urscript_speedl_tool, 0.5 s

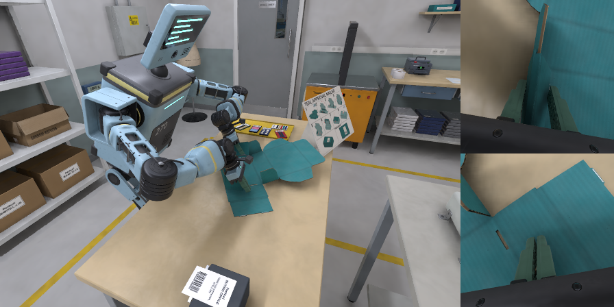R 57 627 768, 47 88 -9, -20 0 -98, 2. L 43 609 1048, 47 88 1, 11 -5 -99, 31. Base. Camera 650, -1 51 86, 100 2 0

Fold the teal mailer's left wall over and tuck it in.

speedl(in_tool([0.000, 0.000, 0.000, 0.00, 0.00, 0.00]), a=5) # right
rq_move(255) # right
speedl(in_tool([-0.002, 0.000, 0.004, 0.00, 0.00, 0.00]), a=5) # left
rq_move(211) # left
set_base([0.000, 0.000, 0.000])
